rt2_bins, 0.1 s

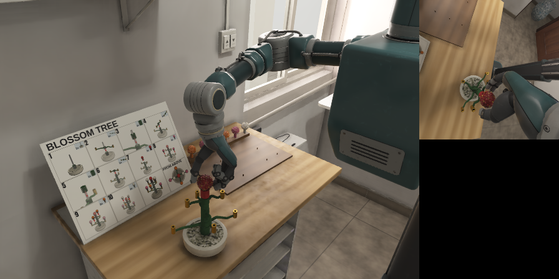R 358 176 216, 13 45 -88, -39 -79 -47, 49, tips 15 15 125, 24 79 126, 7 79 126, -10 40 66, -22 39 59. Camera -97 619 703, 61 -61 -50, -70 -71 1

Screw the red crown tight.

0 128 128 128 128 128 128 125 128 128 128 128 128 128 128 128 128 128 128 128 128 128 128
